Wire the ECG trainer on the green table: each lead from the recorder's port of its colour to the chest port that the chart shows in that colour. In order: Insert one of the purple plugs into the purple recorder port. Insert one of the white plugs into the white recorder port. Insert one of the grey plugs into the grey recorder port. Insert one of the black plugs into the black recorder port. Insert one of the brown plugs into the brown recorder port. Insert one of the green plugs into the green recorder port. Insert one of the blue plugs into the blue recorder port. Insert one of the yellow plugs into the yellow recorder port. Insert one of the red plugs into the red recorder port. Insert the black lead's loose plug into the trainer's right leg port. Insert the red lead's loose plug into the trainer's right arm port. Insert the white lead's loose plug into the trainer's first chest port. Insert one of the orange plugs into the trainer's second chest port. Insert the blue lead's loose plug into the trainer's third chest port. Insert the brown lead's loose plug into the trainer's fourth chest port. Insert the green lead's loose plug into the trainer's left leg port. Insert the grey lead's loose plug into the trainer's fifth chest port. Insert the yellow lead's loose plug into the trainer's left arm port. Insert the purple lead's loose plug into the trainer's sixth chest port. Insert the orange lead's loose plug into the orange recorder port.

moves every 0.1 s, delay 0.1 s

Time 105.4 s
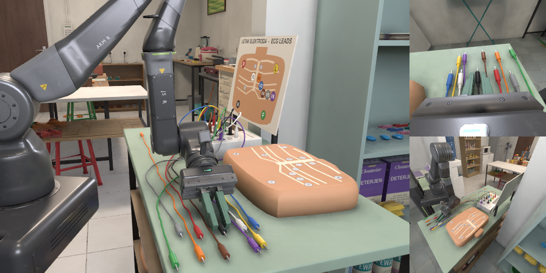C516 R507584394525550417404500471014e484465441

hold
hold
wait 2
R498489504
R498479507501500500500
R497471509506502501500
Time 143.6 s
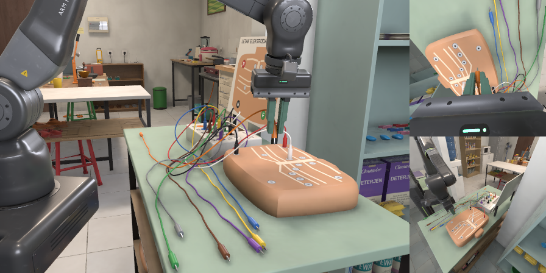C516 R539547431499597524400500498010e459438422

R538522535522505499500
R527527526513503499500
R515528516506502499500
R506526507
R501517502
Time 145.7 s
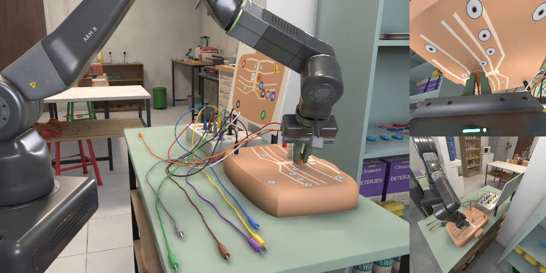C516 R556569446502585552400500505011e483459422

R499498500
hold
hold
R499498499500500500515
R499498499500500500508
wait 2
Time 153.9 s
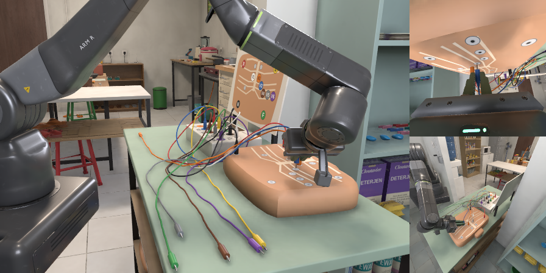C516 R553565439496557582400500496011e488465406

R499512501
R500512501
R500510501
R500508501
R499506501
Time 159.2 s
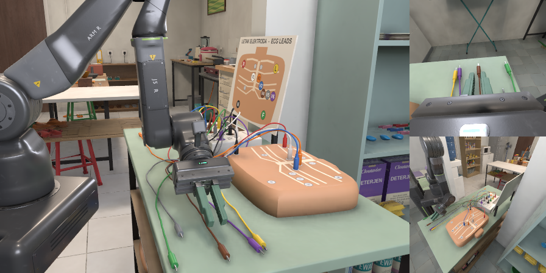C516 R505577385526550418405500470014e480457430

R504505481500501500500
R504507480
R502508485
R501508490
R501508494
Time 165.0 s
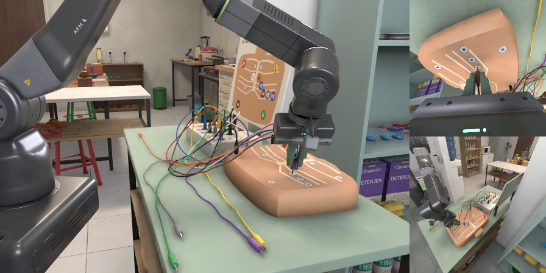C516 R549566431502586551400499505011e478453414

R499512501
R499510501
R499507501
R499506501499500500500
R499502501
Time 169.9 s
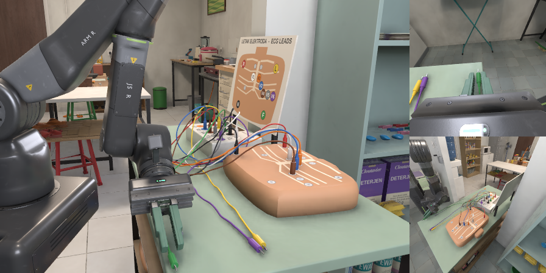C516 R487581370526550418405500470015e486462412

R499507499500500500486
hold
hold
hold
hold
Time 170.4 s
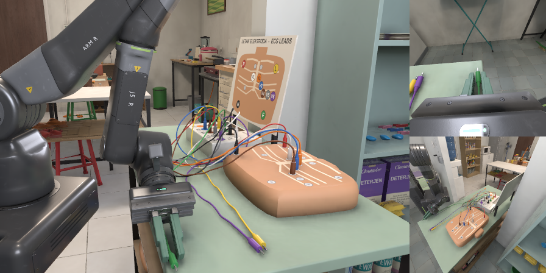C516 R487584369526550418405500470011e489466410

hold
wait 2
R499490503
R498479507
R496471510501503501500
R496466512503506501500
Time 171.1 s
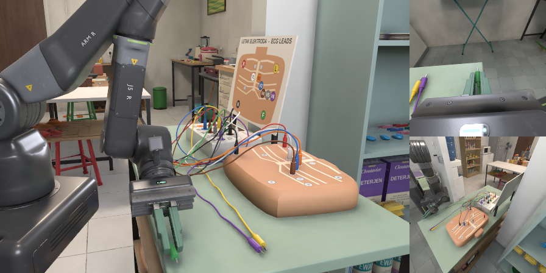C516 R487579370526551418405500470010e485460412

R496461516506508501500
R497459520509508502500
R501464523511508502500
R506473522510506502500
R505486514506504501500
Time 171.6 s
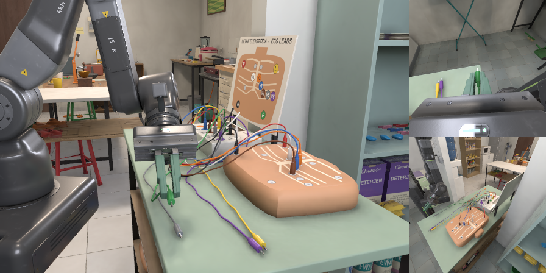C516 R486559380514562423402500482010e454436424

R501496505
hold
hold
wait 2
R498499500
hold
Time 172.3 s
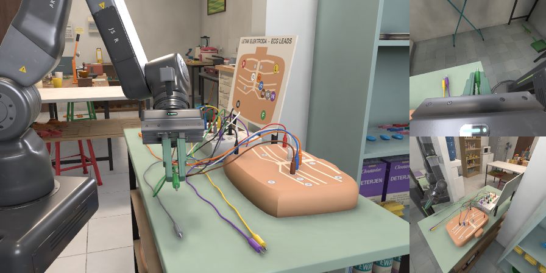C516 R487556383511566426401500486010e448433425

hold
hold
R512492513508503501500
R526485527517506502500
R535483534524507502500
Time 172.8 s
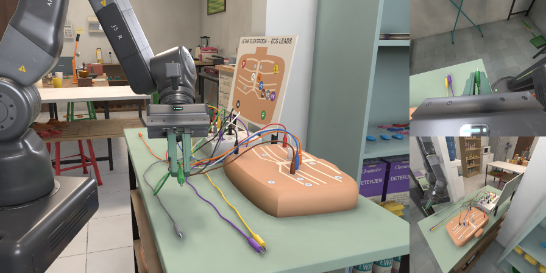C516 R491553387508572431401500489010e445431425

R540486535528507502500
R540489532530506501500
R537492528531505500500
R534494524532504500500
R532497521532503499500
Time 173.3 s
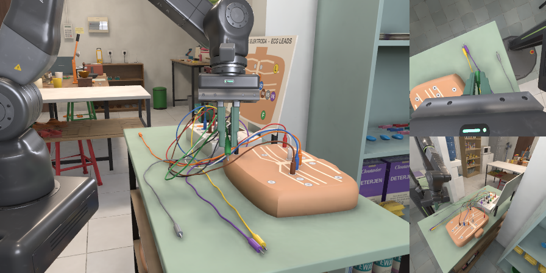C516 R512547404500598479400500500010e442430421

R530500519531502499500
R527504518531502499500
R525509516532502498500
R522513514530502498500
R519520513521501499500
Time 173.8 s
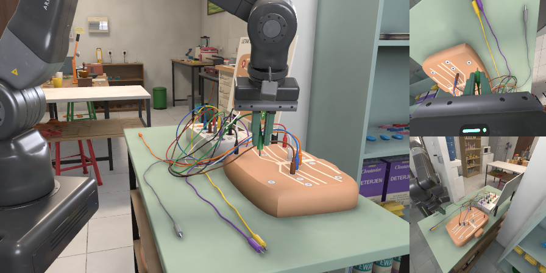C516 R528549414502593537400500504011e454435412

R516526512511501499500
R509528509
R503524505501500500500
R500514503
R499505501
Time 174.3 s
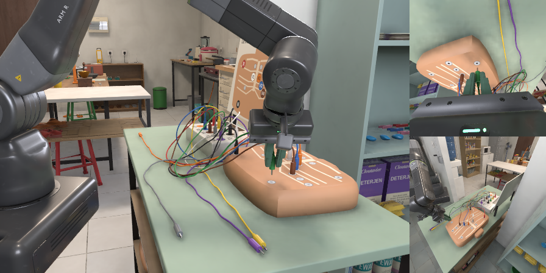C516 R534562419502586551400500505011e468445408

hold
hold
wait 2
R499503501
R500506501
R500508501
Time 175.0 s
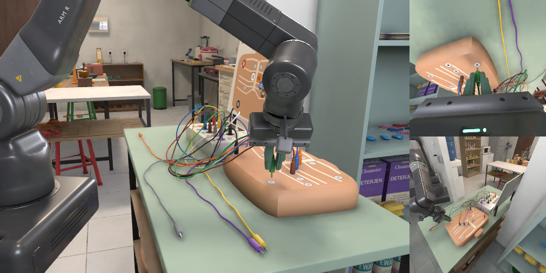C516 R534563419502586550400500505011e470445408

R499508500
R498510500
R499511500
R499511500
R499510500
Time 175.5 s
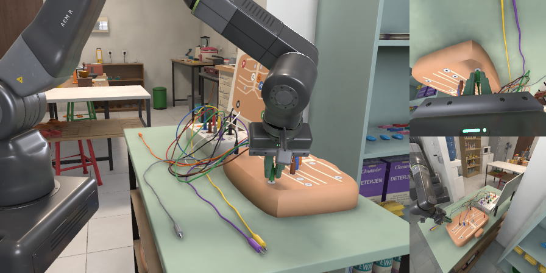C516 R534568419502586551400500505011e472448407

R499508500
R499505500
R499502500
R499498500
R499497500
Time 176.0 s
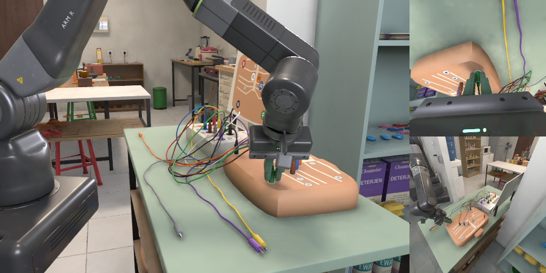C516 R534569419502586551400500505011e473449407

hold
R499497500
hold
R499497500500500500514
R499497500500500500508
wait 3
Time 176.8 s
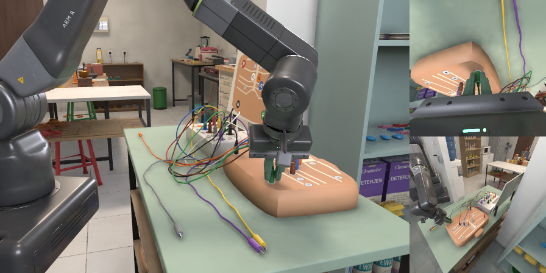C516 R534569419502587550400500505015e473448408

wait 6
R499500501
hold
hold
hold
R498488494
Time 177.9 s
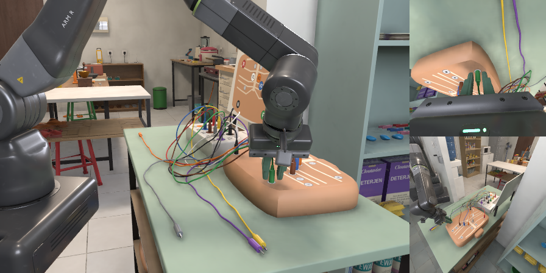C516 R534568419502586550400500505019e472448408

R497475487499500500500
R492466483492499500500
R485465483484496500500
R474471488476494500500
R464481492471493501495
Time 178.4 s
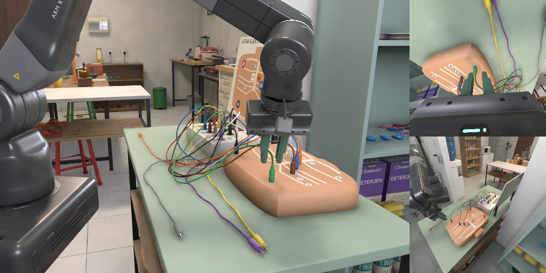C516 R531556412501592540400500502019e462440408

R457492496468493500500
R455500497467493499500
R455504497467492498505
R455507496468492496500
R456512496468493495500
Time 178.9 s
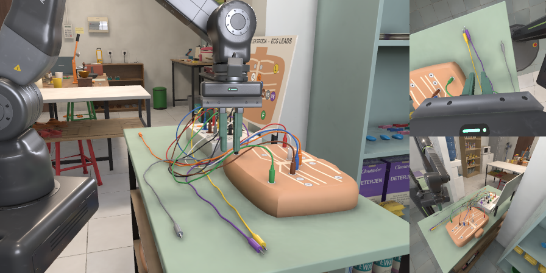C516 R509552408501598482401499489014e442430421

R458516496468493495500
R464523494469492494500
R470529492470492493500
R479532491472493493500
R488532492476494493500
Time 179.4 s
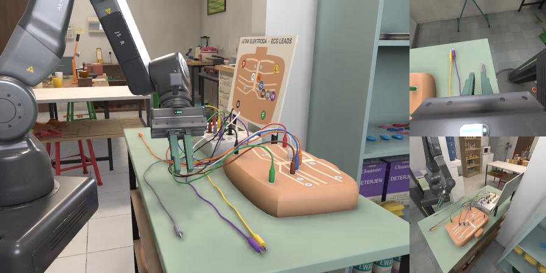C516 R488563405517571431403499475014e448436438

R494530493485496495500
R497525494494499497500
R499514496499500499500
hold
R499500499
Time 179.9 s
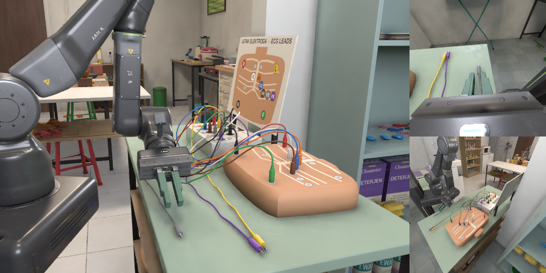C516 R485577402527550418405500469014e470457455

hold
hold
hold
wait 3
R500499499
hold
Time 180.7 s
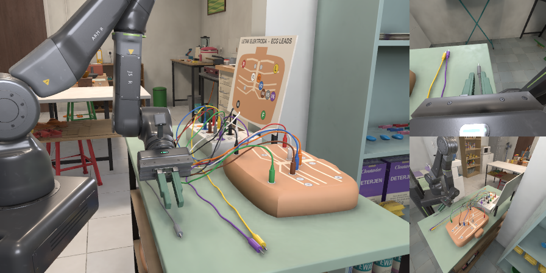C516 R485577401527550418405500469014e470457454

hold
hold
R501502491
R503505482
R503507481
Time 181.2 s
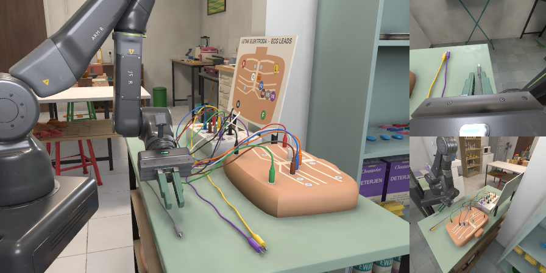C516 R485577400527550418405500469014e472457452

R502508485
R501508490
R500509494
R499508497
R499507499500500500486
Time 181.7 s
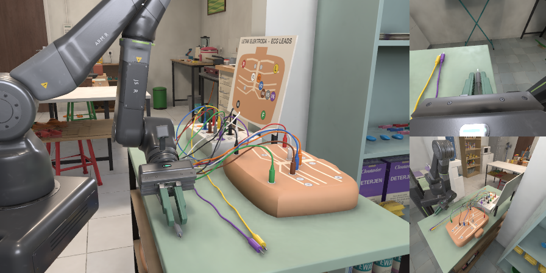C516 R487582393527550418405500469014e480463445

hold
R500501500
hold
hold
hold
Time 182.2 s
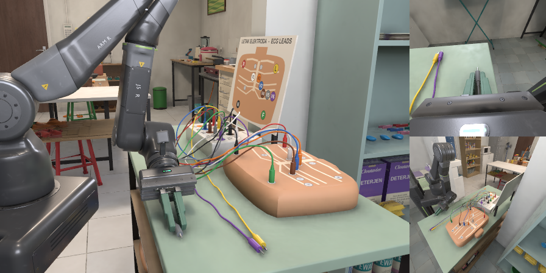C516 R487584392527550418405500469011e482465445

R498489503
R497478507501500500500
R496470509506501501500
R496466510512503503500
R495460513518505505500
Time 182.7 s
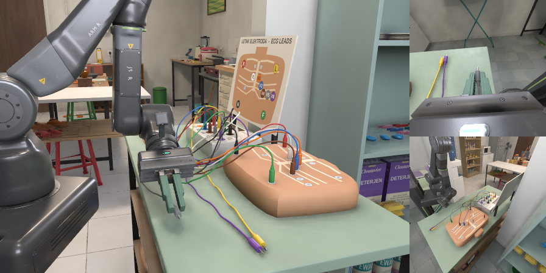C516 R486574395525556421405500470011e472454444

R496457517521506506500
R503462519520505505500
R509471518517504504500
R507484511510502503500
R502494504
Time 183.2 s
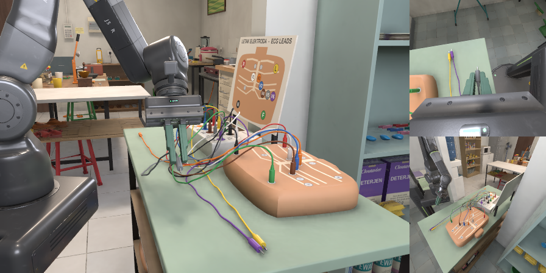C516 R487555404513582444402501478011e436429429

hold
hold
hold
hold
R516492508510503502500
R534485516520505504500
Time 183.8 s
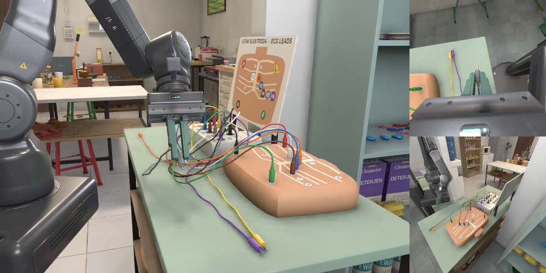C516 R488554405511583446402500479011e435428428

R546484518526506504500
R553486517529507503500
R556489516530507503500
R556493515530507503500
R556497515531507501500
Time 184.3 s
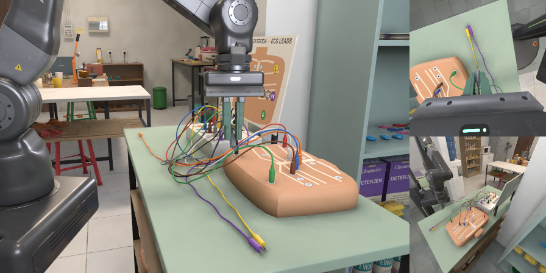C516 R516547415500600494400500492011e441430421

R555501514531507500500
R552508512530507500500
R548515511528506499500
R537522510519505499500
R525527509509503499500
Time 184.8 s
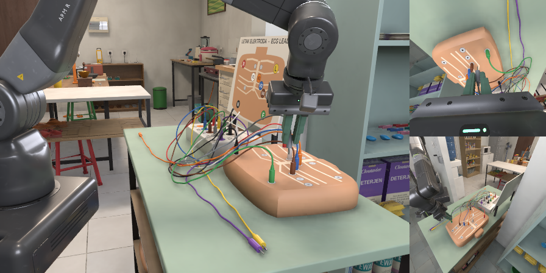C516 R545551421501589546400500503011e467443412

R513528507503501499500
R505525504
R501514502
R499504501
R498500500
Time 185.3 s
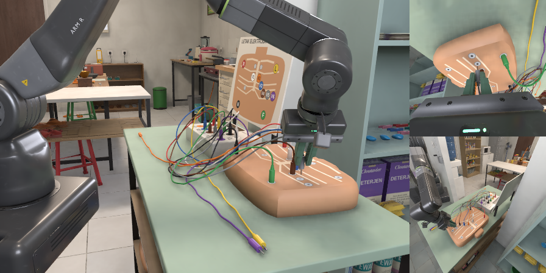C516 R551562424503586550400500505011e478453410

hold
hold
hold
hold
R499503501507500500500
R500506501512500500500
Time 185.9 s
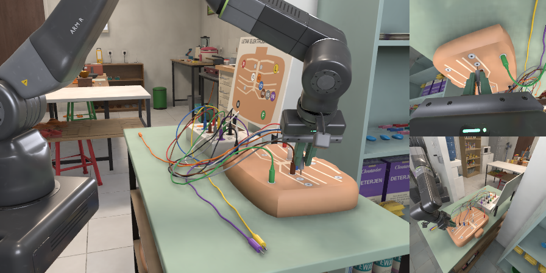C516 R551562424503587550400500505011e478453410

R500506499509500500500
R500503500
R499503501
R499504501
R499508500
